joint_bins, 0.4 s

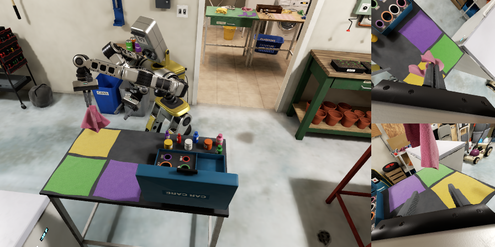R joints 129 -14 -119 126 -135 84 -38, 386 82 186, 90 21 -37, 23 -97 0, 73. L joints 123 5 -103 49 -84 109 109, 557 125 363, 21 35 -91, 94 -32 9, 2. Torso joints 377. Base. Camera 819 1114 1040, -52 -56 -65, -75 66 4

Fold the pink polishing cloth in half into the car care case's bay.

128 128 128 128 128 128 128 177 116 91 117 52 124 150 120 0 128 128 128 128
